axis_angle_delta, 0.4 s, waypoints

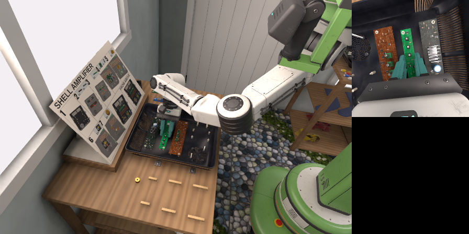R 767 214 27, -8 44 -89, 99 17 0, 25. Base. Camera 548 789 778, 21 -66 -72, -93 -37 7

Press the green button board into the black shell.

position: 0.0 0.0 0.1; rotation: 0.15 -0.98 0.09 0.1; gripper: 4.0
base: 0.0 0.0 0.0
